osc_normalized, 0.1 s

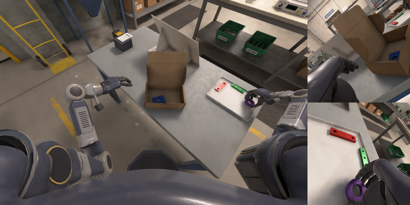R 460 -605 831, 0 0 -100, 99 15 0, 46, tips 15 14 124, 21 75 125, 4 76 125, -13 68 122, -27 71 109. L 464 168 932, 26 -27 -93, -64 67 -37, 96, tips 15 12 123, 21 -104 125, 4 -106 125, -12 -106 121, -28 -105 102. Base. Head 0 60. Camera 99 -2 1453, 49 0 -87, 0 -100 0

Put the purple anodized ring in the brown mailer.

[-0.015, 0.112, 0.046, 0.001, 0.002, 0.028, 0.34, 0.000, 0.000, 0.000, 0.000, 0.000, 0.000, 0.000, 0.000, 0.000, 0.000, 0.000, 0.000, 0.000, 0.000, 0.000, 0.000, 0.000, 0.000, 0.000, 0.000, 0.000, -1.00, 0.000, 0.000, 0.000, 0.000, 0.000, 0.000, 0.000, 0.000, 0.000, 0.000, 0.000, 0.000, 0.000, 0.000, 0.000, 0.000, 0.000, 0.000, 0.000, 0.000]
